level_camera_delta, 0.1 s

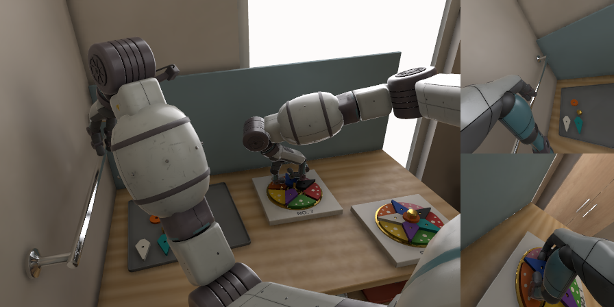R 173 689 973, 4 100 0, 98 -4 18, 15, tips 24 32 133, 26 82 136, 9 54 87. L -256 363 641, 0 100 0, 74 0 -67, 119, tips 21 14 152, 30 -130 154, 6 -130 154. Base. Camera 723, -3 50 87, 100 5 0

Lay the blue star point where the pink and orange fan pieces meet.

R501501500500500500501t500499500i500501500m500500501 L500500500t500500500i500500500m500500500 B500500500
